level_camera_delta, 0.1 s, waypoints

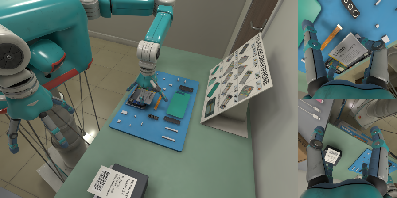R -230 368 256, 0 100 0, 59 0 81, 126, tips 0 -73 123, 72 0 123, 0 72 123, -72 0 123. L 22 534 558, 1 100 -1, -34 0 -94, 76, tips 0 45 123, 90 0 114, 0 -44 123, -86 0 117. Camera 592, 4 70 71, 100 -6 0

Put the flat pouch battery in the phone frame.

R499500500500500500500 L481511534500501501485t500496500i500500500m500506500r500500500
